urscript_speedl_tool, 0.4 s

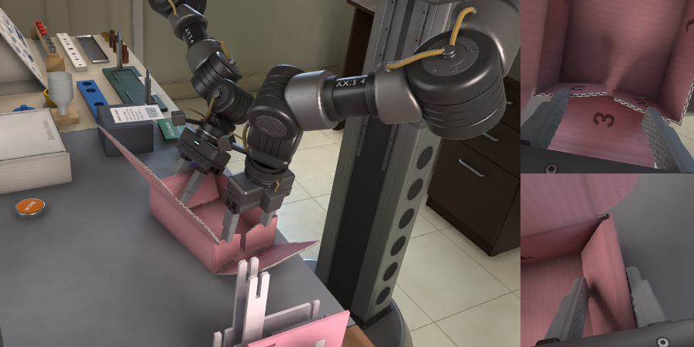R -102 628 908, -44 82 -37, -64 1 77, 38. L 37 591 768, -13 98 13, 77 2 64, 75. Base. Camera 668, 5 53 85, 99 -10 0

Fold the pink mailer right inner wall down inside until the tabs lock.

speedl(in_tool([-0.006, 0.035, 0.008, -0.14, 0.07, 0.00]), a=5) # right
rq_move(202) # right
speedl(in_tool([0.000, 0.000, 0.000, 0.00, 0.00, 0.00]), a=5) # left
rq_move(79) # left
set_base([0.000, 0.000, 0.000])
